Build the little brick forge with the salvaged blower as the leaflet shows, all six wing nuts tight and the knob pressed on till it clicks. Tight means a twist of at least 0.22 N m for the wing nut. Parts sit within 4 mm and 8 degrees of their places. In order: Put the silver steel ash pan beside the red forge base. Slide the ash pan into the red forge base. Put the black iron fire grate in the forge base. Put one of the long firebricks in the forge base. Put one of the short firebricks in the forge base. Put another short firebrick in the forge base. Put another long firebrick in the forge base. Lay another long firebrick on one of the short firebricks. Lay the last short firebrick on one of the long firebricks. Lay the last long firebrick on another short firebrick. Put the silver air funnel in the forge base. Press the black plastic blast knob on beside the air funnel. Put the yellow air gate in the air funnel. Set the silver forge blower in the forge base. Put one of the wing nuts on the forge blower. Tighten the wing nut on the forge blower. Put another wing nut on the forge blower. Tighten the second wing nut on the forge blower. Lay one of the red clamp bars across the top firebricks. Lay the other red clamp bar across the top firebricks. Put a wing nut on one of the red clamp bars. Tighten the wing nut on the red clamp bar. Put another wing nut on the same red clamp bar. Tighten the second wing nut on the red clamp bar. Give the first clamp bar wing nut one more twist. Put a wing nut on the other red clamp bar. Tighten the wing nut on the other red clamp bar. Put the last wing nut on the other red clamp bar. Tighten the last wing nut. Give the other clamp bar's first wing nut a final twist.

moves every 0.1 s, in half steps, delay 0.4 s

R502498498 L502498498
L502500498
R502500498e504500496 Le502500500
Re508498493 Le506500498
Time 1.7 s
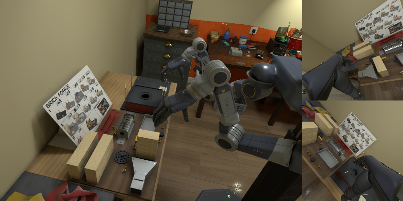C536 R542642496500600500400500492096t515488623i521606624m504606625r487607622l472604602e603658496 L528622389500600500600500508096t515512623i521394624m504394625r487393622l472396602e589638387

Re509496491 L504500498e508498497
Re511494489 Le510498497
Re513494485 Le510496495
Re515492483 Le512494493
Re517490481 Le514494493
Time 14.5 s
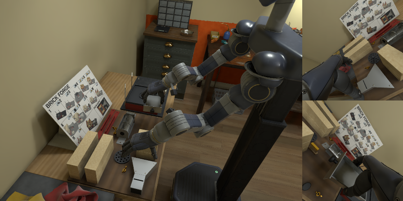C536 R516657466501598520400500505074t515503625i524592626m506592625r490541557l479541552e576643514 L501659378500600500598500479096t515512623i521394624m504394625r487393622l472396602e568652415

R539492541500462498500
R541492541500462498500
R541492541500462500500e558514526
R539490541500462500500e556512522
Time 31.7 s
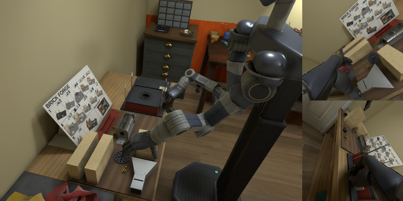C536 R545699515467594507437483424000t515543624i524550625m506549624r491541557l479541552e623655475 L502659379500600500598500479096t515512623i521394624m504394625r487393622l472396602e568651415

hold
R500498500
R498498500
hold
R500500502
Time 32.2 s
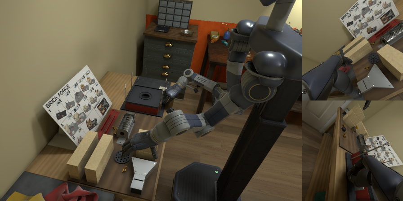C536 R543699515467594507437483424000t515543624i524550625m506549624r490542556l478542551e623656477 L502659378500600500598500479096t515512623i521394624m504394625r487393622l472396602e568651415

hold
hold
R512486499
R524470496
R520462497
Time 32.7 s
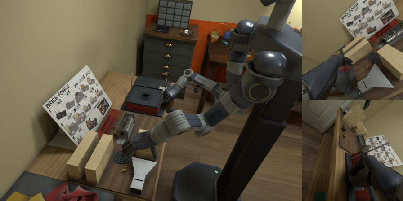C536 R542699515467594507437483424000t515543624i524550625m506548624r490543556l478542551e623656478 L502659378500600500598500479096t515512623i521394624m504394625r487393622l472396602e568651415

R510462497
R504476500
hold
hold
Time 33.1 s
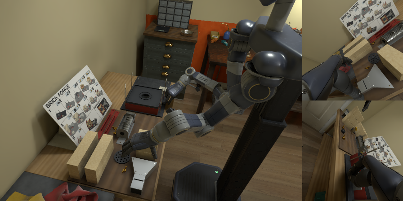C536 R545695514467594507437483424000t515543624i524550625m506549624r490543556l478542551e623655475 L501659379500600500598500479096t515512623i521394624m504394625r487393622l472396602e568651415

hold
R502470500e494502504 L502478500
R502440500e497506514 L502456500
R502424502e502512532 L502440500
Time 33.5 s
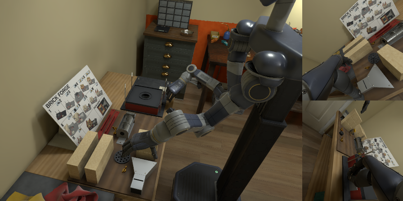C536 R545691514467594507437483424000t515543624i524550625m506549624r490543556l478542551e623655475 L502659378500600500598500479096t515512623i521394624m504394625r487393622l472396602e568651415

R502414502e514520559 L502436500
R502408502e522524589 L502442500
R500406500 L502454502
R502410500 L502474502
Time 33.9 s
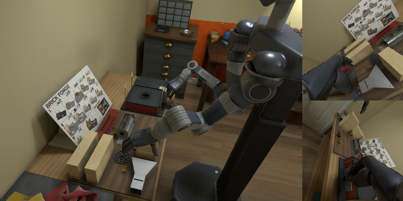C536 R545682514467594507437483424000t515543624i524550625m506549624r490543556l478542551e623656476 L501653378500600500598500479096t515512623i521394624m504394625r487393622l472396602e565650415

R502414500
R502426500
R502442498e499480600
R500466498
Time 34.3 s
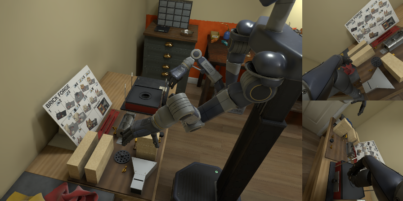C536 R545662515467594507437484424000t515543624i524550625m506549624r490543556l478542551e627660495 L501642378500600500598500479096t515512623i521394624m504394625r487393622l472396602e556644414

hold
hold
hold
hold
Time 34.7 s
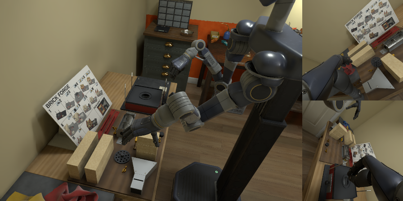C536 R546647515467594507437484424000t515543624i524550625m506549624r490543556l478542551e628658523 L501642379500600500598500479096t515512623i521394624m504394625r487393622l472396602e555643414

hold
B502497500
B507487501
B514475502
B520463502
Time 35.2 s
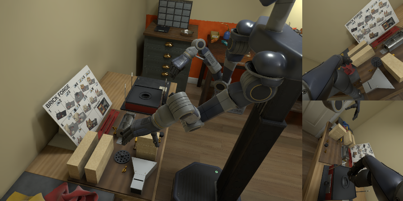C536 R545647514467594507437483424000t515543624i524550625m506549624r490543556l478542551e628657525 L501642378500600500598500479096t515512623i521394624m504394625r487393622l472396602e555644414

B525455502
R501502510 B528450503
B528450504
B525455503
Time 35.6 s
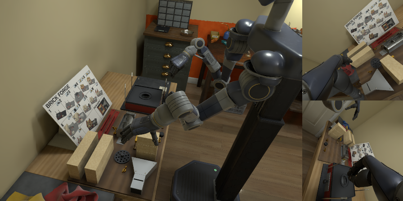C536 R544646518467594507437484424000t515543624i524550625m506549624r490543556l478542551e626657531 L500642382500600501598500479096t515512623i521394624m504394625r487393622l472396602e554644420

B521463502
B515474502
B507487501
hold
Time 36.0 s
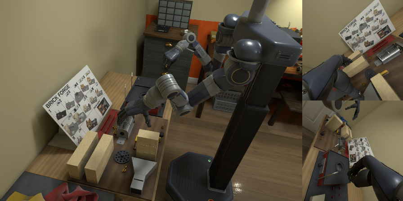C536 R535647544467594506437483424000t515543624i524550625m506549624r490543556l478542551e618657554 L493642407500600500598500480096t515512623i521394624m504394625r487393622l472396602e547644443

hold
hold
hold
hold
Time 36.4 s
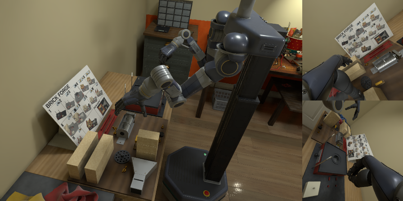C536 R531647557467594506438483423000t515543624i524550625m506549624r490543556l478542551e614657567 L489642420500600499598500481096t515512623i521394624m504394625r487393622l472396602e543644455

hold
hold
hold
hold
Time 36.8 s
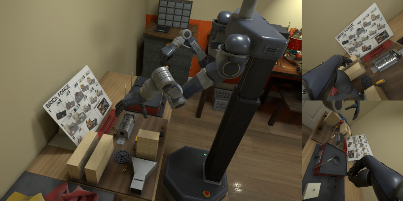C536 R531647554467594507438483423000t515543624i524550625m506549624r490543556l478542551e614657567 L490642418500600500598500481096t515512623i521394624m504394625r487393622l472396602e543644455

hold
hold
Li501500500r500511501l500502501
Li502500500m501500500r500542494l502524507
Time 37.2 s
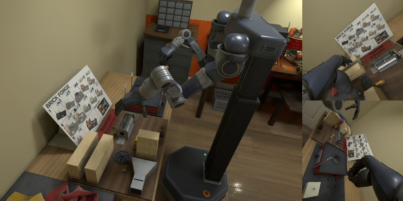C536 R531647555467594506438483423000t515543624i524550625m506549624r490543556l478542551e614657567 L490642419500600500598500480096t515512623i521394624m504394625r487393622l472396602e543644455

Li502500500m502500500r502564467l506554496
Lr503552448l507561468
Lr502524456l504538454
Ll502512463
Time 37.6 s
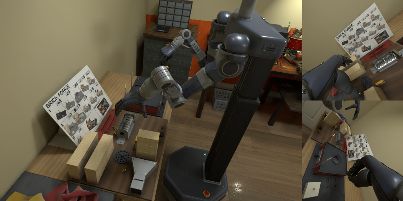C536 R531647555467594506438483423000t515543624i524550625m506549624r490543556l478542551e614657567 L490642418500600500598500480096t515512623i521394624m504394625r488395622l472396603e543644455

Lr500500495l500500483
Lt500499500i501502501m500501500r500499495l501500494
L500502498500490500500t500491501i501512501m500509500
L496510494500474500500t500489501i500514501m500512500
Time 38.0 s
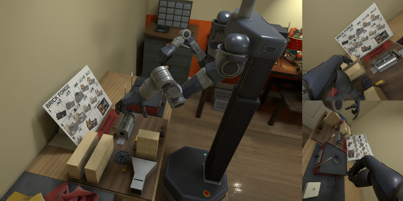C536 R531647555467594506438483423000t515543624i524550625m506549624r490543556l478542551e614657567 L490642418500600500598500480096t515512623i523394624m506394625r490461575l478462577e543644455

L495514490500466500500t500485501i500512500m500512500
L495514490500464500500t500487500i500510499m500512500
L493514490500462500500t500487500i500511500m500512500
L493516490500462500500t500486500i500512500m500512500
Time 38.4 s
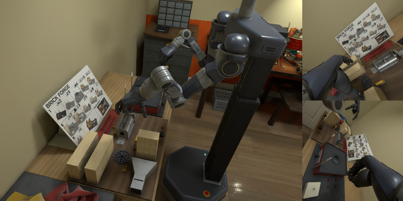C536 R531647555467594506438483423000t515543624i524550625m506549624r490543556l478542551e614657567 L489642418500600500599500483096t515510624i524398626m506396625r490460567l479461560e543644456

L493514490498462502500t500487500i500513500m500512500
L493514490498462502500t500490500i500505500m500511500
L493514490500464500500t500498500i500505500m500505500
L495516490500464500500t500498500m500504500
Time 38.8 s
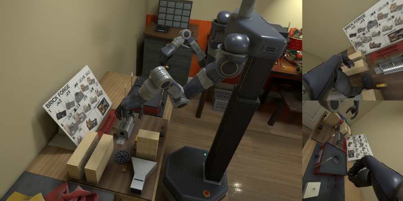C536 R531647555467594506438483423000t515543624i524550625m506549624r490543556l478542551e614657567 L488646416501600500599499511064t515492624i524415625m506413625r490460566l479461559e548646459

L495516490500462500500t500496499i500504499m500503499
L493514490500462500500t501482496i499509498m500509497r500500497l500499498
L493514490500464500500t500495499i500503499m500503499r500500499l500499500e501496516
L493514490500464500500t500504501i500498501m500498501r500500501l500500501e499494516
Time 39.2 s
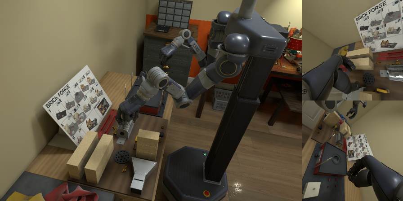C536 R531647555467594506438483423000t515543624i524550625m506549624r490543556l478542551e614657567 L486649414500600500592500539039t515480624i524425625m506426625r490460566l479461559e552648461

L493514490498462500500e499494512
L493514490498462500500r500500501
L493514490500464500500i500499500
L493514490500464500500
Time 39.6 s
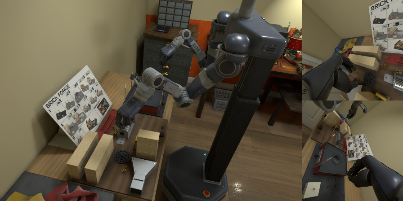C536 R531647555467594506438483423000t515543624i524550625m506549624r490543556l478542551e614657567 L484653412500600501577500563021t516469622i523433624m506432623r490460565l479461558e554648464

L493520490500462500500
L493530490500462500500
L495550490500466500500
L497574492500472500500
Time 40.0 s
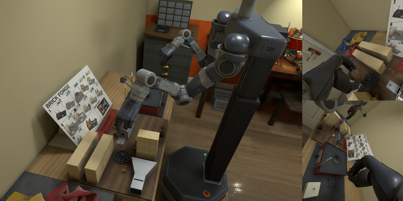C536 R531647555467594506438483423000t515543624i524550625m506549624r490543556l478542551e614657567 L482656410500600500556500583035t515478624i524428625m506428625r490460566l479461560e553647466

L498594494500480500500
L500604498500490502500
L502596498
L502580500
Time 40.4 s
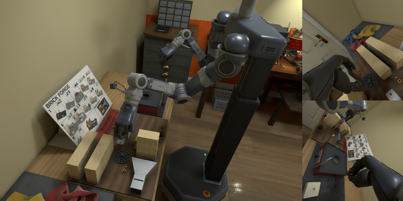C536 R531647555467594506438483423000t515543624i524550625m506549624r490543556l478542551e614657567 L480663408500600500531500595036t515479624i524428625m506428625r490460566l479461560e551646467

L502552500500500500500
L502520500
L502502500
hold
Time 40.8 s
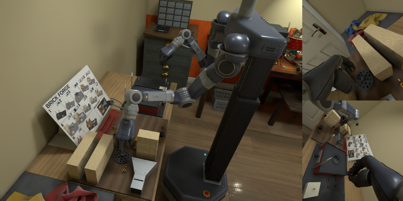C536 R531647555467594506438483423000t515543624i524550625m506549624r490543556l478542551e614657567 L480685407500600500522500598036t515479624i524428625m506428625r490460566l479461560e557650464

hold
hold
hold
L502498498
hold
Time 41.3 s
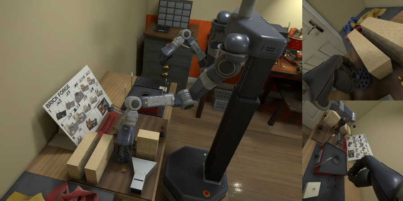C536 R531647555467594506438483423000t515543624i524550625m506549624r490543556l478542551e614657567 L480692407500600500522500598036t515479624i524428625m506428625r490460566l479461560e559651463

hold
L500502500
L500516500e498498504
L500530500500498500500
L500532502
L502526500
L504514500
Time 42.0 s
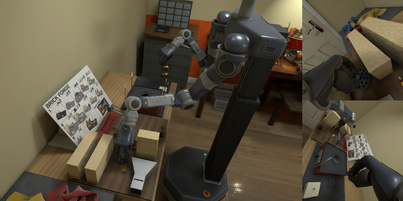C536 R531647555467594506438483423000t515543624i524550625m506549624r490543556l478542551e614657567 L480693407500600500522500598036t515479624i524428625m506428625r490460566l479461560e559651463

L504504500
hold
hold
Lt500495500i500504500m500505500
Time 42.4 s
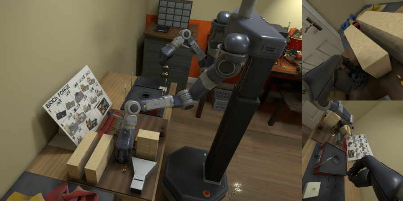C536 R531647555467594506438483423000t515543624i524550625m506549624r490543556l478542551e614657567 L479699407500600500521500598036t515479624i524428625m506428625r490460566l479461560e559651463

hold
Lt500495500i500504500
Lt500496500i500504500m500505500
Lt500496500i500504500m500505500
Lt500496500i500504500
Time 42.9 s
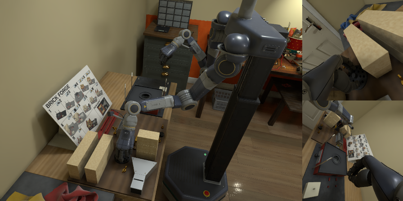C536 R531647555467594506438483423000t515543624i524550625m506549624r490543556l478542551e614657567 L480699408500600500521500598031t515476624i524430625m506430625r490460566l479461560e559651462

Lt500496500i500505500m500505500
Lt500496500i500505500m501505500
Lt499496500i500505500m501505500
Lt499496500i500505500m500505500
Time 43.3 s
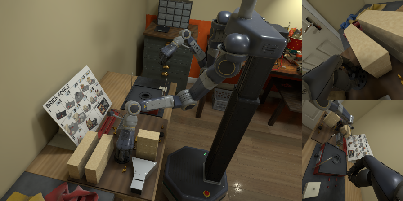C536 R531647555467594506438483423000t515543624i524550625m506549624r490543556l478542551e614657567 L480699408500600500521500598020t515471624i524435625m506436625r490460566l479461560e559651462

Lt499500500i500505500m500501500
Li500505500
Lt500495499i500501500m500503499
Lt501488497i499503499m499506498r500500498l500500498
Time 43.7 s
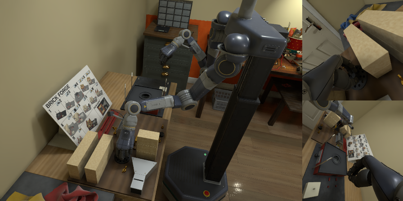C536 R531647555467594506438483423000t515543624i524550625m506549624r490543556l478542551e614657567 L480699408500600500521500598012t515468625i524441625m507441626r490460566l479461560e559651462

Lt501484495i499504497m499507497r500500497l501500497
Lt501486496i499505498r500500497
Lt501486496i499506498m500507497r500500497l501499497
L502480498t501487496r500500497
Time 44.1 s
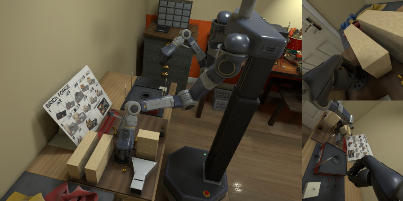C536 R531647555467594506438483423000t515543624i524550625m506549624r490543556l478542551e614657567 L480699407500600500521500598010t515467625i524443626m507442626r490460566l479461560e559651462

L502450498r500500497l500500498
L503422508500504502500r500500497l500500498
L506408524500510502500i498507497l500500498
L511422541500520500500t501486495m500508496r500499497l500499498
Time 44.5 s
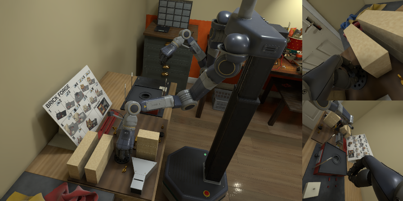C536 R531647555467594506438483423000t515543624i524550625m506549624r490543556l478542551e614657567 L480699408500600500521500598007t515465625i524443626m506443626r490460563l479460556e559651462

L516454557500530500500t501484495i498508497m500509496l500499498
L516482565500534500500t501482494i498509497m499510496r500499498
L517492567500536500500r500499498l500499499
L517496567500536500500l500499499e548516495
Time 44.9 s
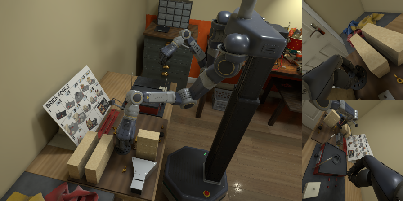C536 R531647555467594506438483423000t515543624i524550625m506549624r490543556l478542551e614657567 L480683411499600500526500596007t515465624i524443625m506443626r490460559l479460553e559651464

L519498567500536500500m500510495r500499499
L519496567500536500500
L519496567500536498500r499498499
L517496567502536498500
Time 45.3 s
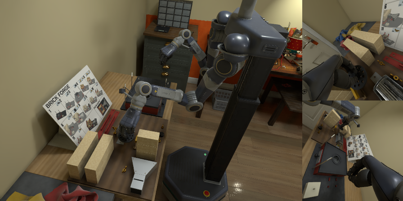C536 R531647555467594506438483423000t515543624i524550625m506549624r490543556l478542551e614657567 L484679425499600500551501586006t515465624i524444625m506443626r490459557l478459552e569654464

L517496567502534500500
L517496567500534500500
L519498567500536500500
L519496567502536500500
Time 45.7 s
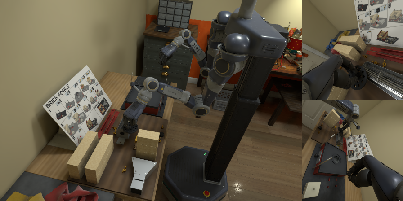C536 R531647555467594506438483423000t515543624i524550625m506549624r490543556l478542551e614657567 L487678440500600499573501569007t515465625i524444625m506443626r490457556l478458551e578658460

L517496567502536500500
L516496565500536500500
L519496567500536500500
L519496567500536500500
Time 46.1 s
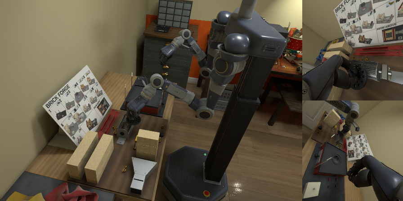C536 R531647555467594506438483423000t515543624i524550625m506549624r490543556l478542551e614657567 L491678456500600499588500547007t515465625i524444625m506443626r490457556l478458551e584659455

L517496567502536500500
L517496567502536500500
L517496567500536500500
L517496567500536500500
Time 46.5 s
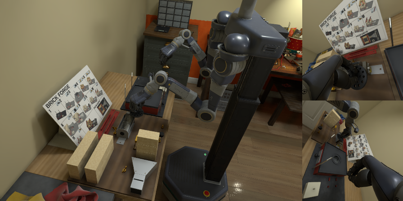C536 R531647555467594506438483423000t515543624i524550625m506549624r490543556l478542551e614657567 L494678471500600499598500521007t515465625i524444625m506443626r490457556l478458551e587660452

L519496567502536500500
L519496567502536500500
L519494567500536500500e495496522
L517494567500534500500e496496524
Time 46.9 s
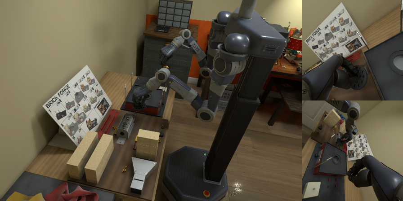C536 R531647555467594506438483423000t515543624i524550625m506549624r490543556l478542551e614657567 L497677486500600499600500493007t515465625i524444625m506443626r490457556l478458551e587660452

L517496567500534500500e491496523
L518496565502536500500e491494523
L518496565502536500500
L516504559500532502500
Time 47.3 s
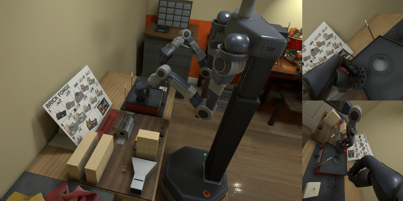C536 R531647555467594506438483423000t515543624i524550625m506549624r490543556l478542551e614657567 L501677501500600499594500466006t515465625i524444625m506443626r490457556l478458551e586659455

L513518547500526502500
L510520529502518500500
L505508512
hold
